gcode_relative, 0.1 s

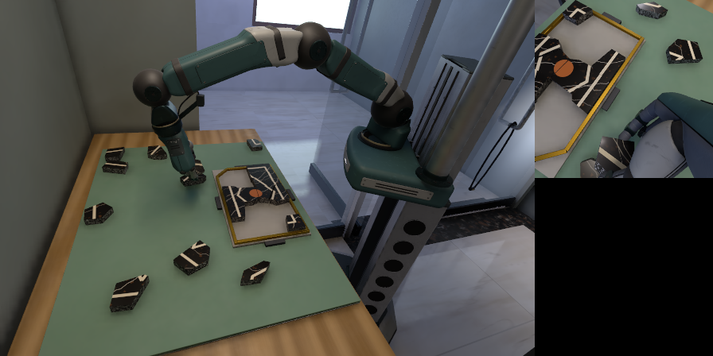R 558 279 97, 6 -66 -75, -43 66 -62, 28, tips 15 16 125, 15 74 125, 6 44 63. Base. Camera 261 866 515, 13 -82 -56, -97 -23 11

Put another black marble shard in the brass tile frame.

G91 G1 X-10.2 Y-5.4 Z-0.2 A0.4 B3.6 C6.0 S12.9
